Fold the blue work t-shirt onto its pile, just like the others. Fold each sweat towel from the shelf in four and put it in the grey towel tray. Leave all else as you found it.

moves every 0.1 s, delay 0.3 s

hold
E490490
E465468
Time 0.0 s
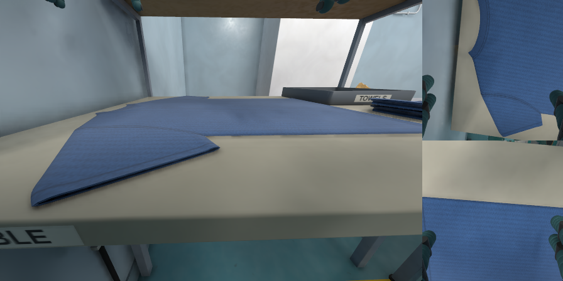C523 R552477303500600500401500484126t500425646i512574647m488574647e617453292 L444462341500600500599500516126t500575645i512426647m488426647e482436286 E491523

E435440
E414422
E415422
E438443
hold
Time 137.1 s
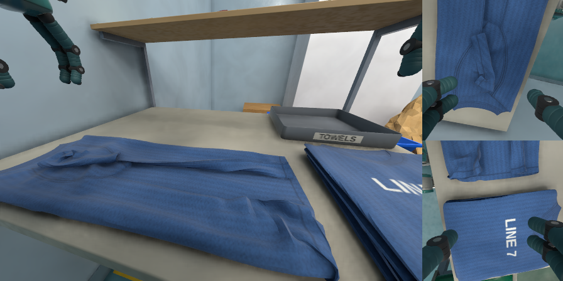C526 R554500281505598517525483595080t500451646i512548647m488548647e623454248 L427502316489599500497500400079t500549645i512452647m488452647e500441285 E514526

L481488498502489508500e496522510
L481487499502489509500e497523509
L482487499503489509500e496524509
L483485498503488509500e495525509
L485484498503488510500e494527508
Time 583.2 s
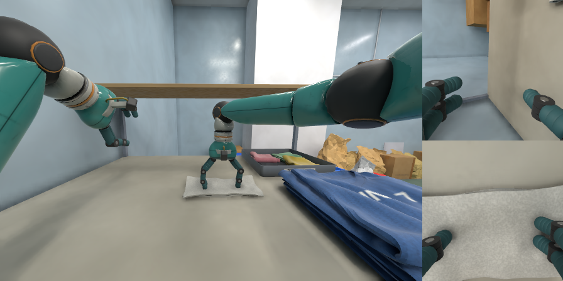C509 R506554362498600500400498497090t500446645i512553646m488553646e555492304 L440507350499544590501590456069t500544645i512458647m488457647e430542257 E494509

Rt500504500m500496500
Rt500501500
hold
Rt500501500m500498500
Rt500498500i500502500m500501500
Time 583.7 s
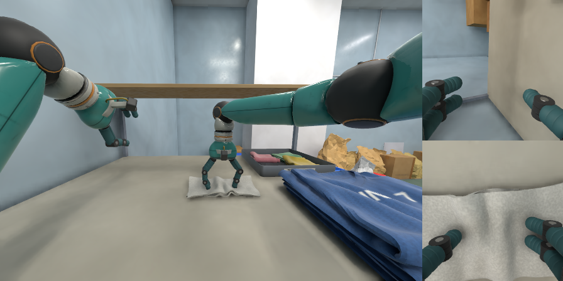C509 R506554362498600500400498497072t500455645i512545647m488545647e555492304 L440507350499544590501590456069t500544645i512458647m488457647e430542257 E494509

Rt500493500i500506500m500506500
Rt500490500i500509500m500509500
Rt500490500i500509500m500509500
Rt500491500i500507500m500507500
Ri500505500m500505500
Rt500495500
Rt500494499i500504499m500505499
hold
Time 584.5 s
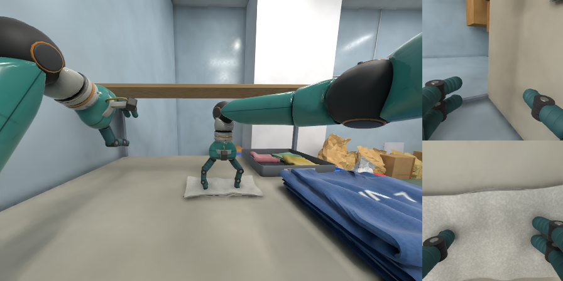C509 R506554362498600500400498497091t500446646i512554647m488554647e555492304 L440507350499544590501590456069t500544645i512458647m488457647e430542257 E494509

R500502500t500492499i500505499m500506499
Ri500505500m500505499
Rt500493499i500504500
hold
Rt500493499i500503500m500503500
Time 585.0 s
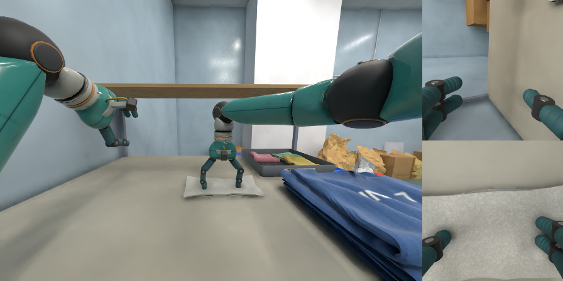C509 R506554362498600500400498497099t500442645i512558646m488558646e555492304 L440507350499544590501590456069t500544645i512458647m488457647e430542257 E494509

R501503500t500494500
Rt500493499i500504500m500504500
hold
Rt500495499
Rt500496500m500501500
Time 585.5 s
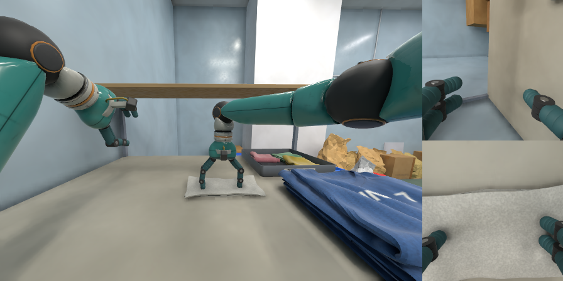C509 R506554362498600500400498497109t500437645i512562646m488563646e555492304 L440507350499544590501590456069t500544645i512458647m488457647e430542257 E494509

Ri500501500m500500501
hold
Rt500503501i500497501m500496501
Rt500508501i500494501m500493501
R501502499t500514502i500490502m500489502
Rt500515502i500489502m500489502
Rt500511501i500493501m500493501
Rt500504500i500497500m500497500
Rt500500499i500500499m500500499
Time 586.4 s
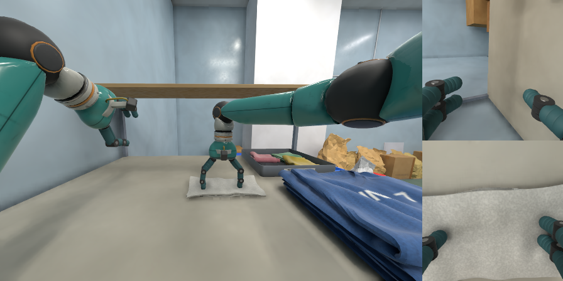C509 R506554362498600500400498497094t500445647i512556648m488556648e555492304 L440507350499544590501590456069t500544645i512458647m488457647e430542257 E494509

Rt500498500i500501499
R500502500t500499500i500500499m500500499
R500497500m500499499
R501491500499501500500
R501486500i500499500
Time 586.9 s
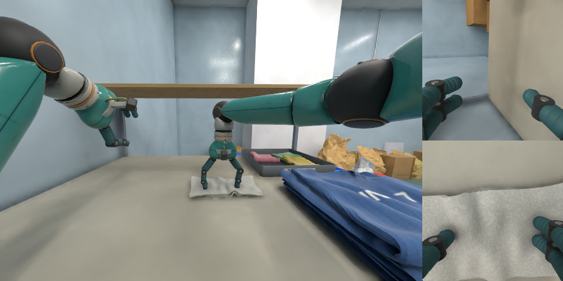C509 R506554362498600500400498497089t500447646i512554647m488554647e555492304 L440507350499544590501590456069t500544645i512458647m488457647e430542257 E494509

R501484500t500502499i500498500m500498500
R502485500t500508499i500494500m500494500
R501489500t500504499i500496500m500496500
R500495500t500499500i500499500m500499500
R500499500t500504500i500495500m500495500
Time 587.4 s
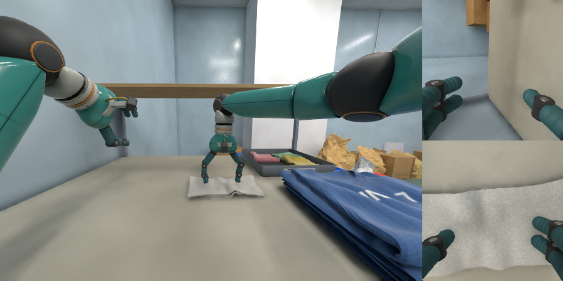C509 R506547362498600500400498498084t500450646i512551647m488551647e556489305 L440507350499544590501590456069t500544645i512458647m488457647e430542257 E494509

Rt500498500i500501500m500499500
Rt500503500i500496500m500496500 L500500500
R501501500t500503500i500495500m500495500
R502502500t500511500i500489500m500488500
R502503500i500489500m500488500
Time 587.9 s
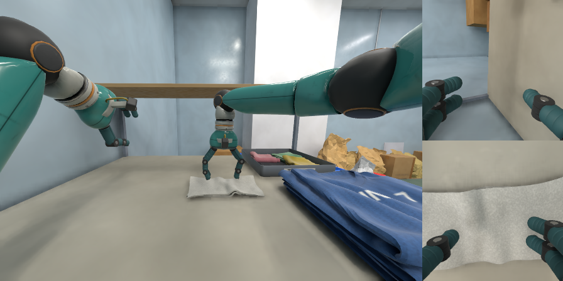C509 R507545362498600499400498498078t500452646i512548647m488546647e556488305 L440507350499544590501590456069t500544645i512458647m488457647e430542257 E494509

R502503500t500510500i500490500m500495500
R502502500t500504500i500495500m500496500
R503502500
R503503500t500507499i500494499m500492499
R502503500t500502500i500498500m500499500
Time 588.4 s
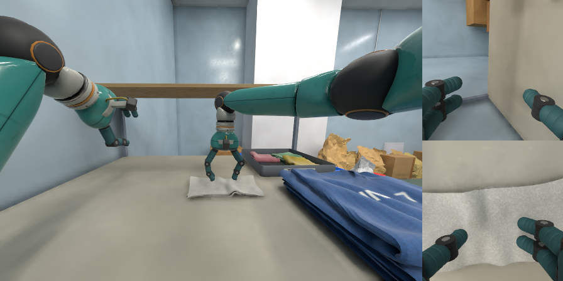C509 R507547362498600499400498498053t500464646i512535647m488535647e557489305 L440507350499544590501590456069t500544645i512458647m488457647e430542257 E494509

R501502500500499500500
R501503500i500502500
R501505500
R501507499t500499500
R500508499
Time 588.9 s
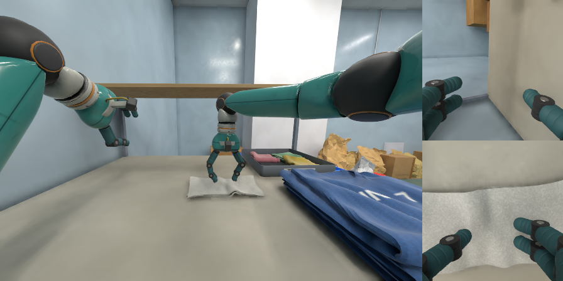C509 R508548362498600500400498498048t500467646i512532647m488533647e558490305 L440507350499544590501590456069t500544645i512458647m488457647e430542257 E494509

R500508500
R500507501
R500506500
R500504500
R500502500
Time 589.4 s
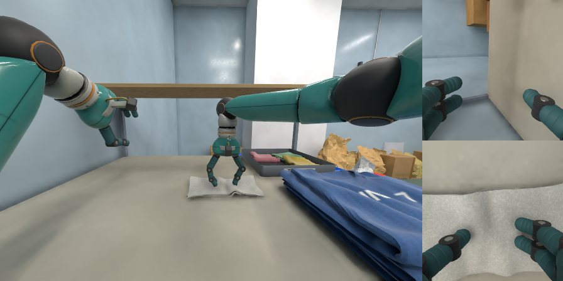C509 R509552362498600499400498497050t500466646i512533647m488533647e558492304 L440507350499544590501590456069t500544645i512458647m488457647e430542257 E494509

R500501500
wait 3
R500501500
R500503500
R500504500
R500503500
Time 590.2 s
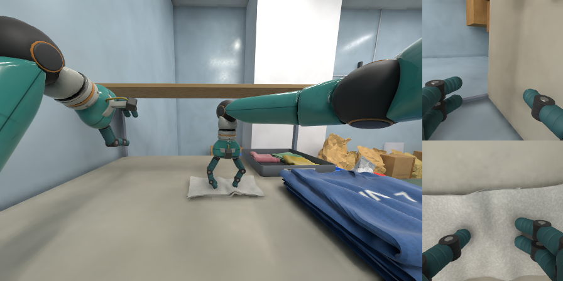C509 R509553362498600499400498497050t500466646i512533647m488533647e558492304 L440507350499544590501590456069t500544645i512458647m488457647e430542257 E494509

R500503500
R500504500
hold
Rt500502500i500498500m500498500
R500504500t500505499i500496499m500496499
Rt500511498i500492499m500492499
Rt500516497i500488498m500488498
Rt500514497i500489498m500489498
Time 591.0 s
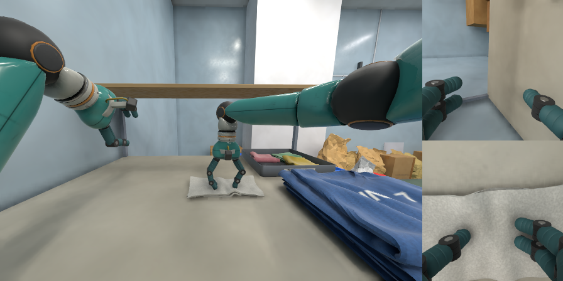C509 R509554362498600500400498497048t500467645i512532646m488532646e557493304 L440507350499544590501590456069t500544645i512458647m488457647e430542257 E494509

Ri500491499m500491499
R500503500t500503500i500496500m500496500
R500503500t500499502i500499501
R500504500t500498502m500500501
hold
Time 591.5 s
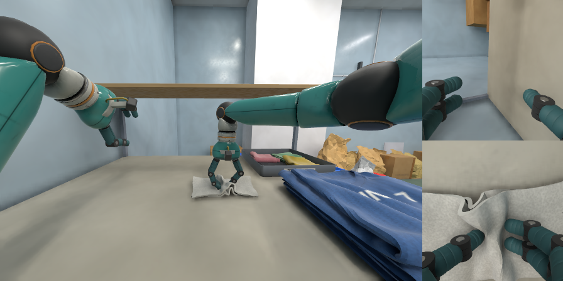C509 R508554362498600500400498497021t500482643i512520645m488519645e557493304 L440507350499544590501590456069t500544645i512458647m488457647e430542257 E494509

Rt500498501i500501501m500501501
Rt500497501i500502501m500502501
Rt500494502i500504502m500504502
R501504500t500492502i500506502m500507502
Rt500492502i500506501
Rt500492502i500506501m500507501
Rt500492502i500506501m500507501
R501504499t500492502
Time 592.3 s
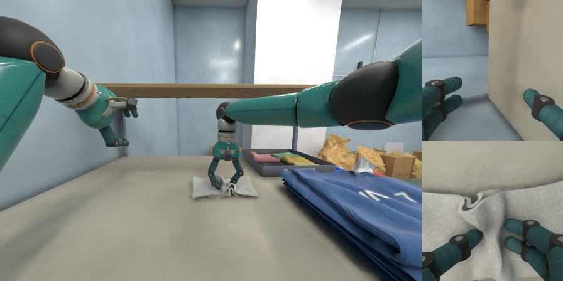C509 R508554362498600500400498497028t500478644i512522646m488522646e557493304 L440507350499544590501590456069t500544645i512458647m488457647e430542257 E494509

Rt500497501i500502501m500502501
Rt500503500i500498500m500498500
Rt500509498i500493499m500493499
Rt500514496i500489497m500489497
R500504500t500513496i500489497m500489497
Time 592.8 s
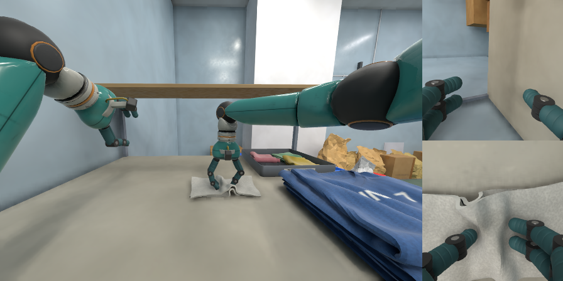C509 R509554362498600500400498497034t500474645i512526647m488526646e557493304 L440507350499544590501590456069t500544645i512458647m488457647e430542257 E494509

Rt500509497i500491498m500492498
Rt500506498i500494499m500494499
R501503500t500505499m500495500
R501504500t500504500m500497500
Rt500502500i500497500m500498500
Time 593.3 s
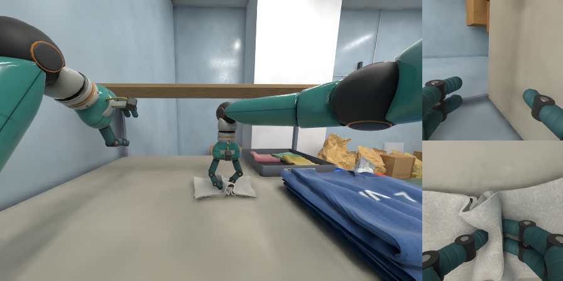C509 R508554362498600500400498497011t500487642i512515644m488515644e557493304 L440507350499544590501590456069t500544645i512458647m488457647e430542257 E494509

Rt500500501i500499501m500499501
Rt500499501i500500501m500500501
R501505500i500499501
Rt500503500i500497500m500497500
Ri500496499
R501504500t500508497i500493498m500493498
Rt500510496i500491497m500491497
Rt500510496i500491497
Rt500510496
Ri500491497
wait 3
R500505499
hold
hold
R501504500
hold
hold
R501500499
R501496499
R500491500
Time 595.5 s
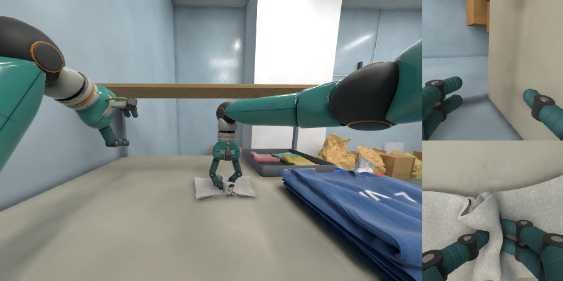C509 R508554362498600500400498497008t500488643i512514645m488513645e557493304 L440507350499544590501590456069t500544645i512458647m488457647e430542257 E494509

R500487500
R500485500
R500484501
R500482501
R500483500
